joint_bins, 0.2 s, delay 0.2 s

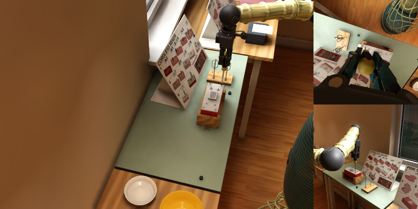R joints 110 74 87 121 -76 -102 -140, 574 -385 282, -2 1 -100, -15 99 1, 31. Torso joints 627. Base. Camera 286 888 1393, 31 -60 -74, -91 -42 -4

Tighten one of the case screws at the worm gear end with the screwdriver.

128 128 128 128 128 128 128 49 128 128 128 128
